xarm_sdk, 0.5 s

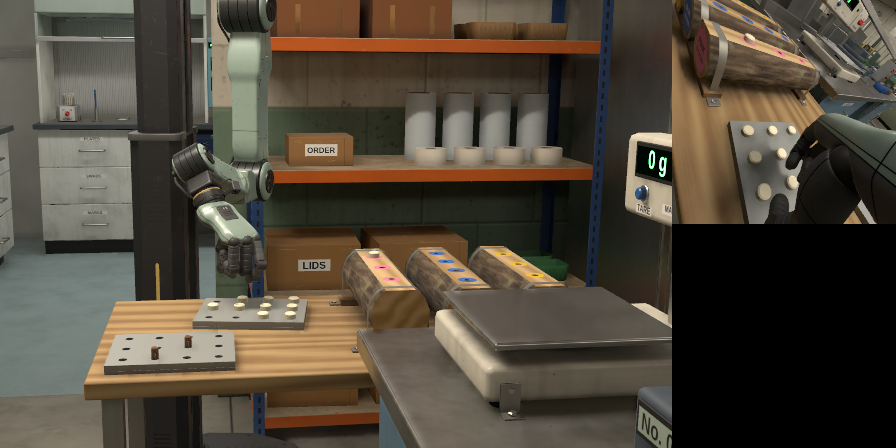R 99 -383 860, 0 1 -100, 70 -72 0, 21, tips 22 28 129, 23 84 130, 8 52 90, -13 49 80. Base. Camera 294 -2102 1302, 0 98 -18, 100 0 1
arm.set_servo_cartesian([99.0, -382.9, 860.5, -180.0, -0.4, 44.2])
arm.set_gripper_position(157)
arm.move_thumb(22.4, 27.9, 128.8)
arm.move_index(22.6, 84.4, 130.2)
arm.move_middle(7.7, 52.0, 89.8)
arm.move_ring(-13.3, 48.8, 79.7)
base.move(0.0, 0.0, 0.0)

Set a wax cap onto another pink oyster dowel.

arm.set_servo_cartesian([97.5, -382.3, 841.9, -179.7, 0.0, 44.1])
arm.set_gripper_position(158)
arm.move_thumb(22.4, 27.7, 128.8)
arm.move_index(22.5, 84.1, 130.2)
arm.move_middle(7.9, 52.0, 89.1)
arm.move_ring(-13.2, 48.8, 79.2)
base.move(0.1, 0.0, 0.0)
